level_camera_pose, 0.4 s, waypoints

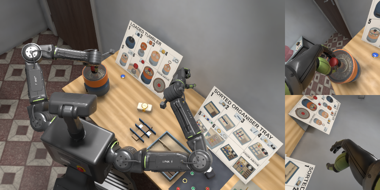R 218 1165 905, 77 55 34, -40 0 91, 46, tips 15 16 124, 24 77 125, 6 77 126, -10 40 66, -21 39 60. L -285 1332 1132, -1 100 3, 49 3 -87, 29, tips 17 -26 124, 24 -69 126, 6 -71 125, -10 -40 64, -21 -39 58. Base. Camera 1522, -1 82 58, 100 1 0
R555791476577555534460500591046t500500500i500500500m500500500r500500500l500500500 L429833533499600503549503413029t500500500i500500500m500500500r500500500l500500500 B500500500

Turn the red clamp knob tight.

R554791476576555534460500592045t501500501i500501500 L428833533501600504460504408015t499492498i500506499m500505498r500500496l501499497
